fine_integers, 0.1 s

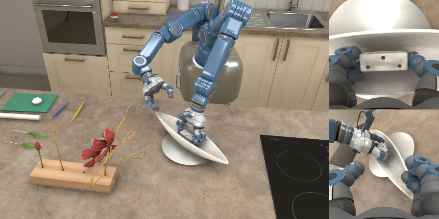R 292 521 144, -47 80 -37, 78 18 -60, 60, tips 0 -42 116, 15 41 117, -15 40 117. L 184 653 57, 28 22 -94, 63 -78 0, 65, tips 0 44 116, 15 -44 117, -15 -44 117. Camera 312 1634 871, -2 -82 -57, -100 2 1
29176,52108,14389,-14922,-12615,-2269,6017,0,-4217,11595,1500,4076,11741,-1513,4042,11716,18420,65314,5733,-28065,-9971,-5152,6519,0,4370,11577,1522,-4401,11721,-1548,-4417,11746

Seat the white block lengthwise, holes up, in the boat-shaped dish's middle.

29144,52091,14382,-14918,-12615,-2269,6040,0,-4233,11594,1500,4089,11734,-1562,4058,11706,18463,65269,5418,-28059,-9978,-5149,5010,0,4170,11577,1522,-4201,11721,-1548,-4217,11746
